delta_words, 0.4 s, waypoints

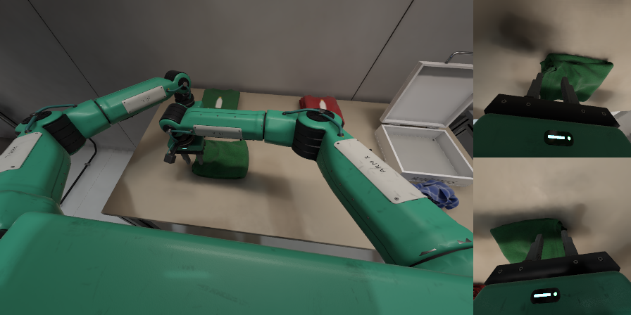R -157 577 385, 7 100 0, -99 7 8, 38. L -165 578 539, 18 96 -19, 98 -20 -6, 39. Base. Head 8 55. Camera 1474, 0 82 57, 100 0 0

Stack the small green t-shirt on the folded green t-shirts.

R up 2 near 1 tipaway 0 open 3 L up 2 tipaway 0 B500500500
